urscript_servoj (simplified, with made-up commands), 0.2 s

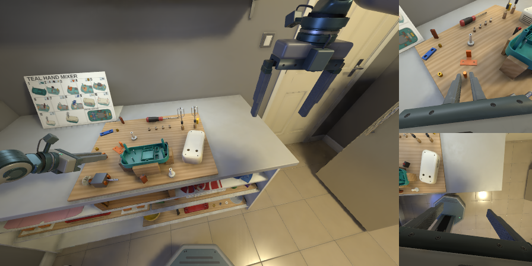R joints 126 47 -92 117 -57 100 -107, 452 -223 1194, 0 0 -100, 0 -100 0, 128. L joints 104 98 -121 128 66 -34 17, 510 458 906, 66 -26 -71, -37 -93 1, 24. Torso joints 677. Base. Camera 136 1 1407, 73 0 -69, 0 -100 0
right: servoj([2.1982, 0.8199, -1.6013, 2.0486, -0.9885, 1.7466, -1.8657])
right: rq_move(0)
left: servoj([1.8093, 1.7161, -2.1035, 2.2266, 1.1526, -0.5872, 0.2917])
left: rq_move(208)
set_torso([0.677])
set_base([0.000, 0.000, 0.0000])

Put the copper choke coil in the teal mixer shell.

left: servoj([1.8163, 1.7602, -2.0461, 2.2497, 1.2282, -0.6418, 0.2255])
set_base([0.000, 0.000, 0.0002])
